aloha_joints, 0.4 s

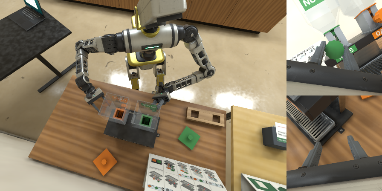R joints -49 44 43 132 79 -57 -28, 321 -354 118, 61 35 -71, 50 -87 0, 62. L joints 35 36 -88 113 -92 -47 79, 398 -27 184, 69 -64 34, -29 -67 -68, 40. Torso joints 367. Base. Camera 619 -130 933, -38 6 -92, 16 99 -1
[0.618, 0.631, -1.528, 1.972, -1.598, -0.824, 1.372, 0.37, -0.855, 0.777, 0.753, 2.304, 1.380, -0.998, -0.494, 0.57, 0.367, 0.000, 0.000, 0.000]

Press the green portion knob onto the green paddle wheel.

[0.670, 0.543, -1.548, 1.878, -1.697, -0.791, 1.448, 0.26, -0.854, 0.776, 0.752, 2.303, 1.381, -0.997, -0.496, 0.57, 0.367, 0.000, 0.000, 0.000]
